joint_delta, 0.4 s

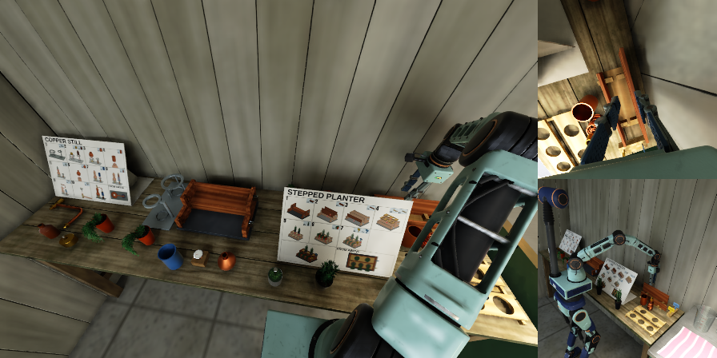R joints 35 52 6 67 -1 55 -121, 595 -334 170, 12 0 -99, 99 -1 12, 34. Torso joints 420. Base. Camera 0 147 759, 70 11 -71, 15 -99 0

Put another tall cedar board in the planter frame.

R516556497426493523481500 B500500500
